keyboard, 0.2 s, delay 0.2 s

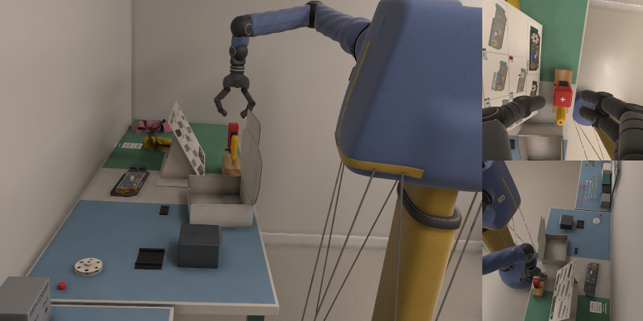R 3 403 1808, 1 100 1, 99 -1 12, 57, tips 0 -40 165, 15 39 167, -15 39 167. Camera 666, 3 32 95, 100 -8 0

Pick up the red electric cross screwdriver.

> d2 f6 s3 e1 x1
